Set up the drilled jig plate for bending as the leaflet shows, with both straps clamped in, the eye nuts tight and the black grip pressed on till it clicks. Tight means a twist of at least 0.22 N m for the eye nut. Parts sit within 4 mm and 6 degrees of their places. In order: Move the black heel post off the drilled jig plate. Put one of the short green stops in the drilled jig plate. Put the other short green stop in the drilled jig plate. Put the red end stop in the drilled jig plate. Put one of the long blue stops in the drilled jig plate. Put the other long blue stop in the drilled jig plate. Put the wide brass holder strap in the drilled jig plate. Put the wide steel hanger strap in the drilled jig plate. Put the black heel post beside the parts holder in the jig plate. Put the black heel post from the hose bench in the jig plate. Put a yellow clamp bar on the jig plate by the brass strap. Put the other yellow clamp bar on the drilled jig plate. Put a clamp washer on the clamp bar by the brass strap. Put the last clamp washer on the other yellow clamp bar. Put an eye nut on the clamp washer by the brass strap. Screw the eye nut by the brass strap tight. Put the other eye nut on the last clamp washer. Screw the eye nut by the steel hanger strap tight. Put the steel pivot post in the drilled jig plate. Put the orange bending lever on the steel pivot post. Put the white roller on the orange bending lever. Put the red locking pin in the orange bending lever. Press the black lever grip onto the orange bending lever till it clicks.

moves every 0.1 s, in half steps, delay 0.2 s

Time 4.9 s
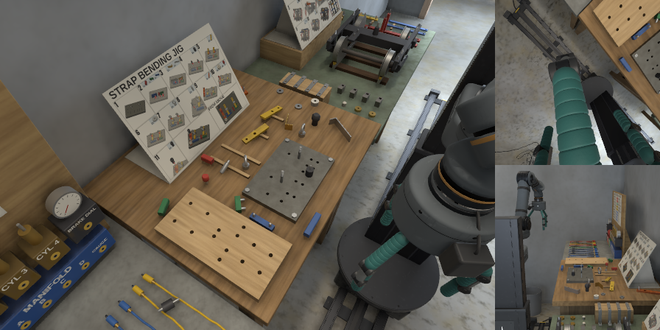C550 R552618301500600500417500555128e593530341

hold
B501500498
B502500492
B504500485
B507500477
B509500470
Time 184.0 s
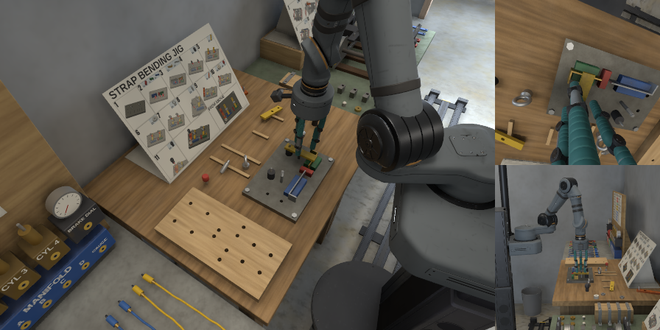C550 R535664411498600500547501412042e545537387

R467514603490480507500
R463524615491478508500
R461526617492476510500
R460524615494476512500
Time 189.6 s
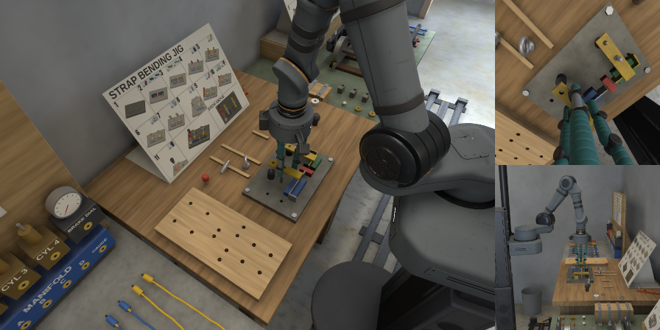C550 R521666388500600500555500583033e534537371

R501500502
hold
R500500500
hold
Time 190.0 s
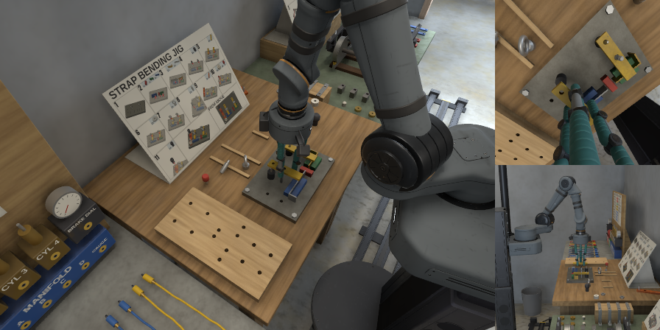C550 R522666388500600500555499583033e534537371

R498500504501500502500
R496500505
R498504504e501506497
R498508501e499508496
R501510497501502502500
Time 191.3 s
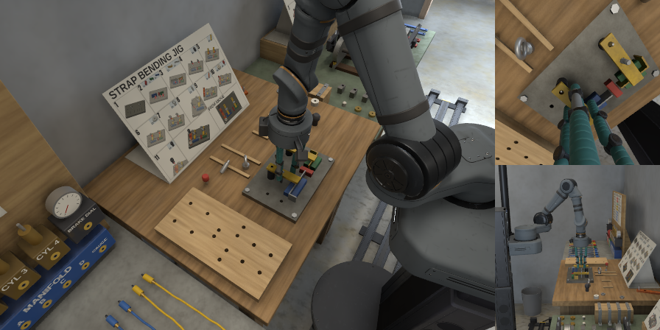C550 R521672388499600501556500583033e533542372

R500510500
R500498500
hold
R500500500
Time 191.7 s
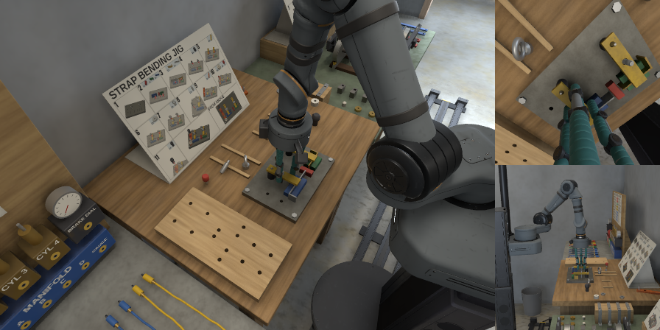C550 R521673388499600501556500583033e533543372

hold
hold
hold
hold
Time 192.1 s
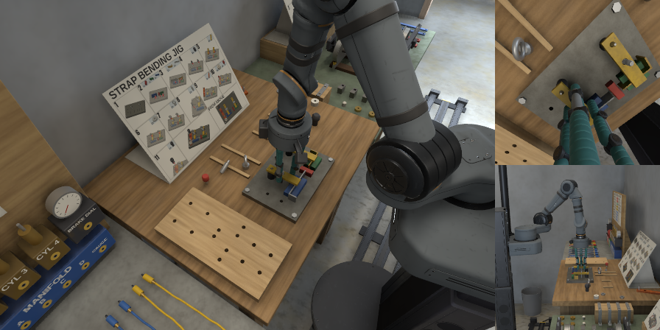C550 R521673388499600501556500583033e532543372

R501500502
R502502503
hold
R499504503
hold
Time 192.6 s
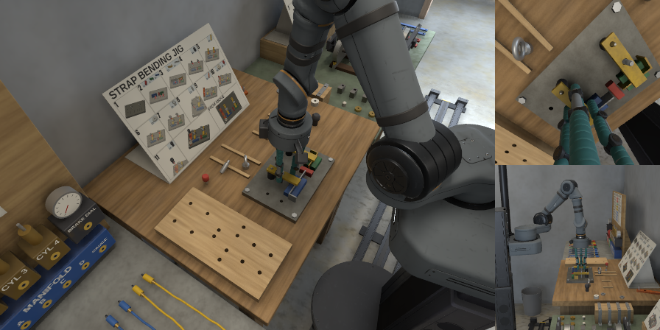C550 R521673388499600501556500583033e533543373

R498502501
R500502500
hold
R502502499
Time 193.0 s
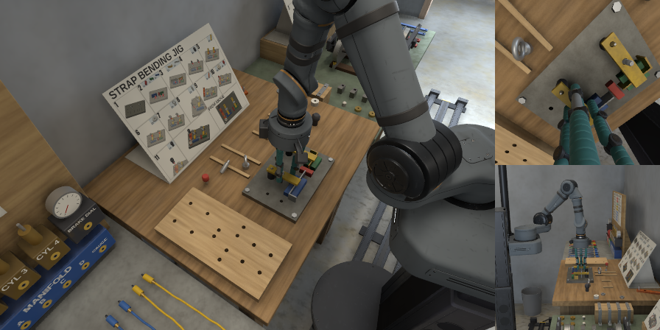C550 R521673388499600501555500583033e532543373

R503504501
hold
R503502501
hold
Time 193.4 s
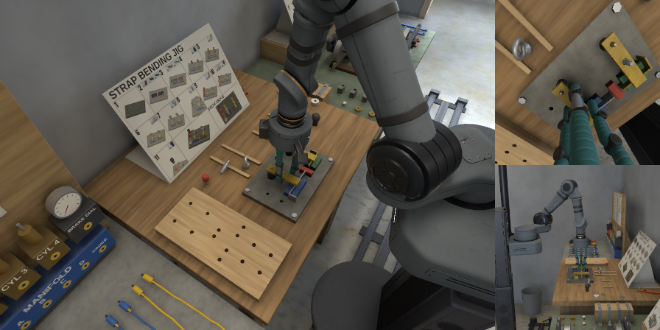C550 R521673388499600501556500583033e533543373

hold
hold
R501504502
hold
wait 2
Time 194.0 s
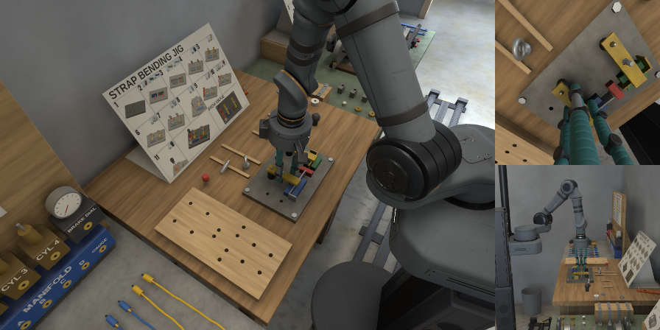C550 R521673388499600501556500583033e532543373

hold
R500506500
R499504503
R501504504
R502504503
R504504502
hold
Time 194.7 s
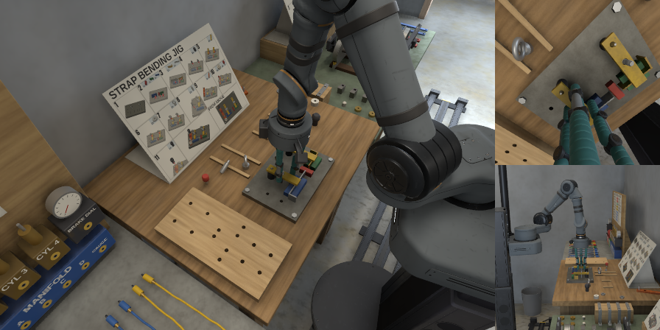C550 R521673388499600501556500583033e532543373

R503506501
R504504499
R503504498
R502504499
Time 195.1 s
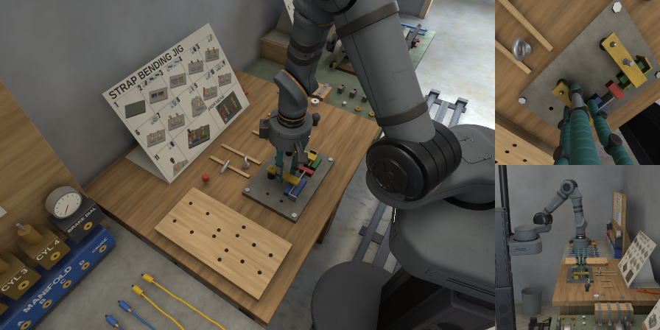C550 R521673388499600501556500583033e533543373

R501506497
R499504498
hold
R497506499
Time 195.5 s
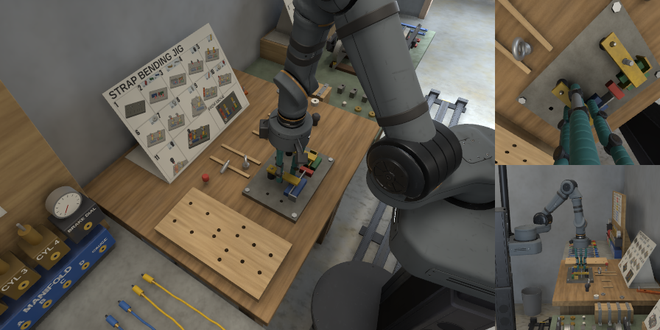C550 R521673388499600501556500583033e532543372

R496506501
R497504502
R497504502
hold
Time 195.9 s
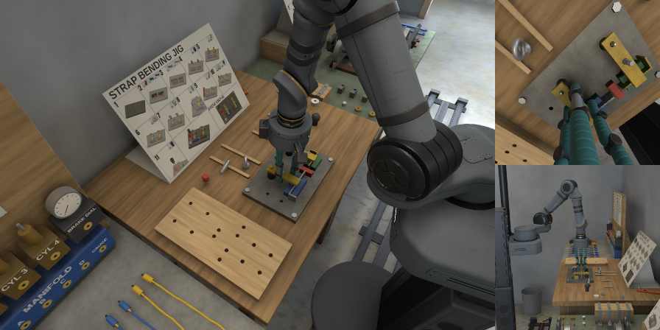C550 R521673388499600501556500583033e532544373

R498502501
hold
R498504501
R501504502501498497500
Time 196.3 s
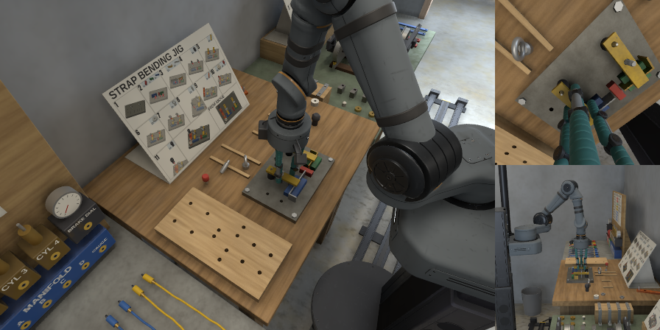C550 R521674388499600501556500583033e532544373

R501506502
R500508500
hold
R500506500500500500500
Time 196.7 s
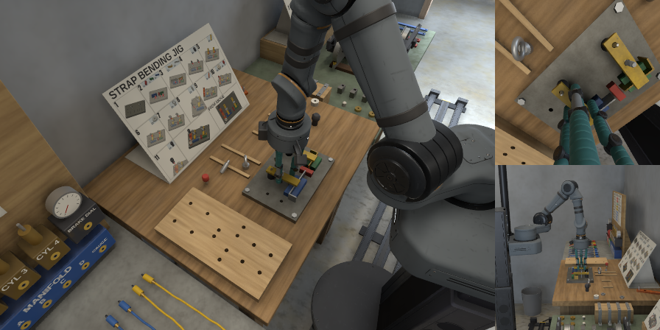C550 R521674388499600502555499584033e531544373

hold
R500504500501500502500
hold
hold
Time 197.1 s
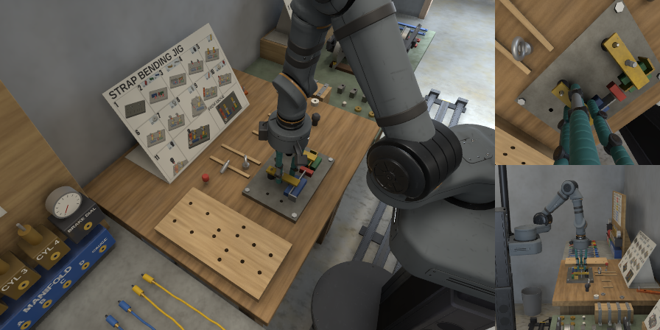C550 R521674388499600502555499584033e532544373

R499504498
R498504501
R499504503
R501504502
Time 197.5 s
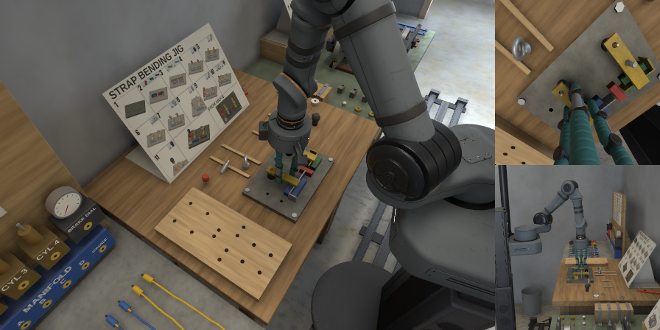C550 R521674388499600502555499584033e532544373

hold
R502504499
hold
hold
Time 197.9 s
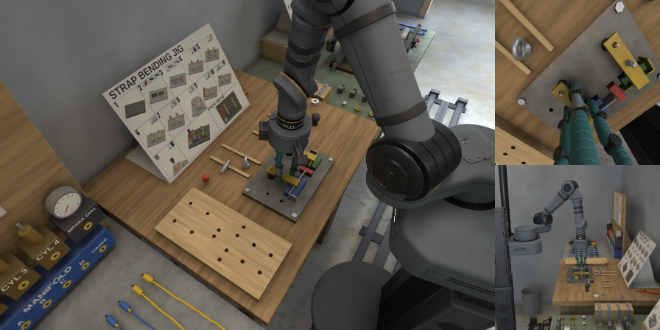C550 R521674388499600502555499584033e532544373

R501506497
R499504496
hold
R498504497
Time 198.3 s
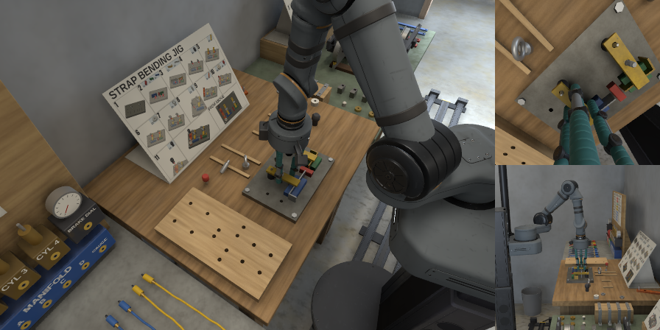C550 R521674388499600502555499584033e532544373

R496504498
R496504501
R497504502
R495504503
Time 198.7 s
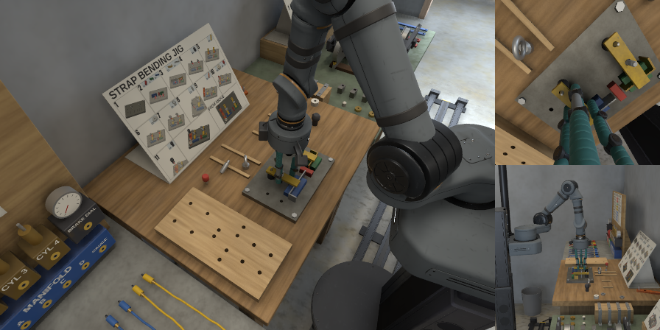C550 R520674388499600502555499584033e531544373

R496506505
R497504507
R497504509
R500504510
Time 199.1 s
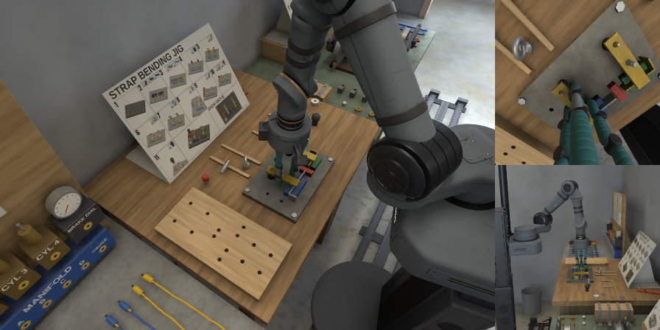C550 R520674388499600501555500584033e531544373

hold
R500504510
R501504509
hold
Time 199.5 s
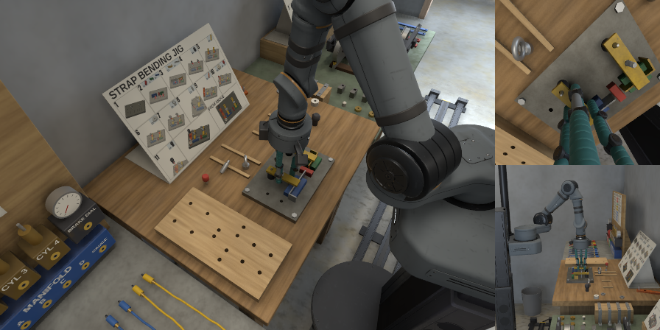C550 R521674388498600501555500584033e532544374

R503504508
R505504507
R506504505
R505504504
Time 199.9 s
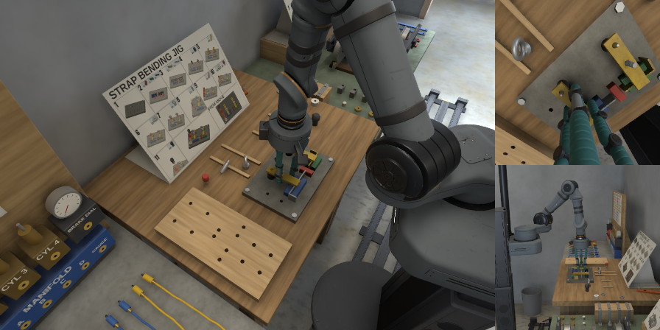C550 R521674388498600501555500584033e532544374

R506504501
R507504500
R506504498
R503504498
